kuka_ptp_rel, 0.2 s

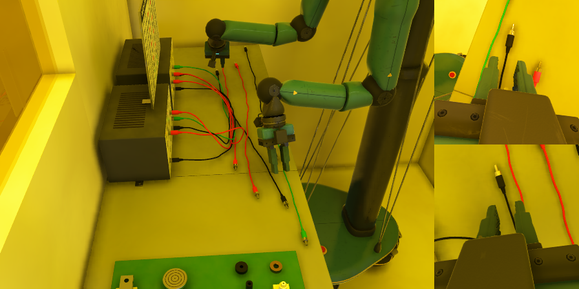R joints -3 10 90 -30 -102 93, 484 -307 85, -5 -50 -87, -99 11 0, 24. L joints 4 -11 112 -31 -104 92, 343 343 85, -11 49 -86, 97 22 0, 24. Torso joints 802. Base. Camera 561 1235 895, -3 -78 -62, -100 6 -2

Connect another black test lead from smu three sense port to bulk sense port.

R: PTP_REL {A1 0.52, A2 -0.23, A3 -0.35, A4 0.03, A5 1.12, A6 -0.81}
L: PTP_REL {A1 0.69, A2 -0.09, A3 -0.59, A4 0.07, A5 1.03, A6 -0.48}
